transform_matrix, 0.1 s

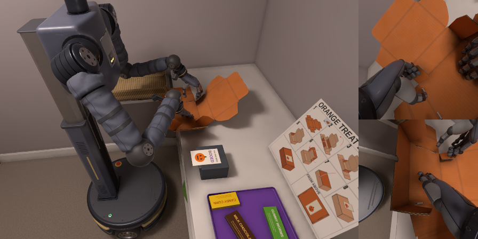R 366 -35 821, -12 -26 -96, 45 85 -29, 30, tips 55 104 75, 26 143 97, 4 154 102, -18 145 97, -39 123 85. L 459 165 862, -6 2 -100, -98 16 6, 49, tips 15 -14 124, 21 -78 125, 4 -79 125, -12 -80 121, -28 -81 110. Base. Camera 344 -847 1602, 3 74 -67, 100 -7 -3
right matrix: -0.886 0.447 -0.122 0.366 0.464 0.847 -0.259 -0.035 -0.012 -0.286 -0.958 0.821; gripper: 0.030; thumb: 0.055 0.104 0.075; index: 0.026 0.143 0.097; middle: 0.004 0.154 0.102; ring: -0.018 0.145 0.097; little: -0.039 0.123 0.085
left matrix: -0.162 -0.985 -0.061 0.459 -0.987 0.161 0.018 0.165 -0.008 0.063 -0.998 0.862; gripper: 0.049; thumb: 0.015 -0.014 0.124; index: 0.021 -0.078 0.125; middle: 0.004 -0.079 0.125; ring: -0.012 -0.080 0.121; little: -0.028 -0.081 0.110
base: 0.000 0.000 0.000

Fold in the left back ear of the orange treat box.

right matrix: -0.886 0.435 -0.158 0.363 0.463 0.831 -0.307 -0.039 -0.002 -0.346 -0.938 0.813; gripper: 0.015; middle: 0.005 0.141 0.114
left matrix: -0.131 -0.991 -0.023 0.472 -0.991 0.131 0.009 0.151 -0.006 0.024 -1.000 0.844; gripper: 0.050; index: 0.021 -0.079 0.126; middle: 0.004 -0.080 0.124
